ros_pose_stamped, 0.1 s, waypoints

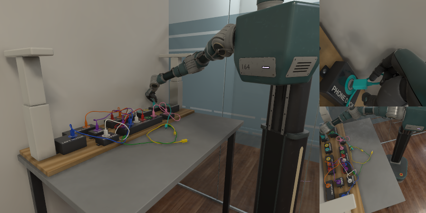R 103 -901 95, -53 -29 -80, 49 -87 -1, 13, tips 15 27 124, 15 67 125, 7 43 74, -10 40 66, -22 39 60. Base. Camera 621 471 402, -37 -90 -23, -92 38 -1
pose: {position: {x: 0.1029, y: -0.9011, z: 0.0954}, orientation: {x: 0.917, y: 0.242, z: -0.309, w: 0.078}}
gripper: {position: 0.0128}
thumb: {thumb_x: 0.0147, thumb_y: 0.0272, thumb_z: 0.1244}
index: {index_x: 0.0151, index_y: 0.0666, index_z: 0.1254}
middle: {middle_x: 0.0065, middle_y: 0.0433, middle_z: 0.0741}
ring: {ring_x: -0.0099, ring_y: 0.0401, ring_z: 0.0661}
little: {little_x: -0.0215, little_y: 0.0388, little_z: 0.0596}
base: {forward: 0.0000, left: 0.0000, turn_left: 0.000}

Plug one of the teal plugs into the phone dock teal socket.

pose: {position: {x: 0.1041, y: -0.9037, z: 0.0974}, orientation: {x: 0.913, y: 0.245, z: -0.315, w: 0.080}}
gripper: {position: 0.0041}
thumb: {thumb_x: 0.0147, thumb_y: 0.0333, thumb_z: 0.1245}
index: {index_x: 0.0151, index_y: 0.0606, index_z: 0.1255}
middle: {middle_x: 0.0065, middle_y: 0.0432, middle_z: 0.0742}
ring: {ring_x: -0.0100, ring_y: 0.0402, ring_z: 0.0657}
little: {little_x: -0.0214, little_y: 0.0393, little_z: 0.0595}
base: {forward: -0.0002, left: 0.0001, turn_left: -0.001}
